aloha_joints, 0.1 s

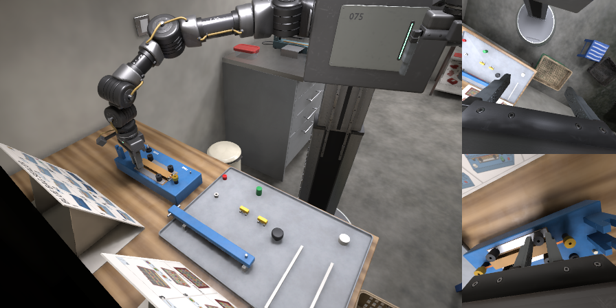R joints 77 71 -109 59 -61 12 -70, 407 -705 88, 0 0 -100, -47 -88 0, 26. L joints 137 21 -88 139 -64 42 -140, 296 112 466, 0 0 -100, 0 100 0, 110. Torso joints 885. Camera 991 -151 714, -73 -24 -64, -30 95 -2
[2.392, 0.359, -1.529, 2.426, -1.113, 0.726, -2.451, 1.00, 1.352, 1.237, -1.908, 1.029, -1.059, 0.210, -1.218, 0.23, 0.885]

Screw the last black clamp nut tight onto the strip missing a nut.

[2.392, 0.359, -1.529, 2.426, -1.113, 0.727, -2.450, 1.00, 1.404, 1.232, -2.002, 1.041, -1.024, 0.237, -1.760, 0.23, 0.885]
